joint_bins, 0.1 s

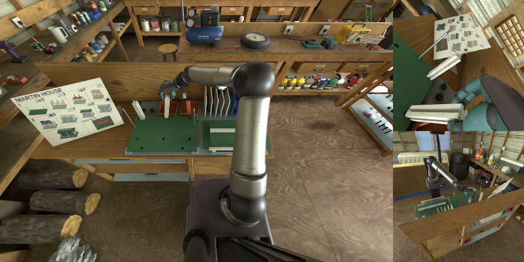R joints -2 45 28 75 36 39 -99, 611 330 184, 23 20 -95, 1 98 21, 20, tips 15 28 124, 23 62 125, 7 63 125, -10 43 56, -21 40 55. Torso joints 710. Base. Head 0 56. Camera 14 155 724, 56 0 -83, 0 -100 0

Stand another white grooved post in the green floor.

126 128 126 129 128 126 131 13 128 128 128 128 128 128 128 128 128 128 128 128 128 128 128 128 128 128 128 128 128
